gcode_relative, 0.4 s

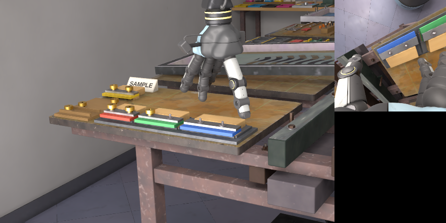R 689 -109 89, 1 -1 -100, -22 98 -1, 152, tips 0 -90 177, 30 124 157, 0 89 178, -30 123 158. Base. Camera 295 -1281 431, 21 94 -28, 97 -24 -6

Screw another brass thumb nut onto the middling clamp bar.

G91 G1 X-13.5 Y17.2 Z3.7 A2.3 B0.4 C0.9 S144.5
M100 (thumb) 0.0 9.1 0.6
M100 (middle) 0.0 -8.1 0.1
M100 (ring) 0.0 -1.0 0.9
